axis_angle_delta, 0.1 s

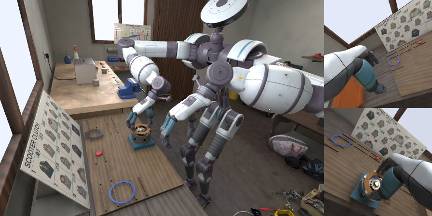R 576 -4 125, 0 0 -100, 99 -11 0, 73, tips 22 10 153, 30 102 155, 6 106 155. L 600 343 284, 0 0 -100, -100 0 0, 86, tips 21 -5 153, 30 -111 154, 5 -111 154. Base. Camera 953 734 647, -51 -74 -44, -84 53 8

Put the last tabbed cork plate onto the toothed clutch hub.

right position: -0.1 -0.1 -0.6; rotation: 0.47 -0.88 -0.10 0.1; gripper: 5.9; thumb: 0.1 1.3 0.0; index: 0.0 -0.6 0.0; middle: 0.0 -0.6 -0.1
left position: 0.0 0.0 0.0; gripper: 8.6; thumb: 0.0 0.0 0.0; index: 0.0 0.0 0.0; middle: 0.0 0.0 0.0
base: 0.0 0.0 0.0
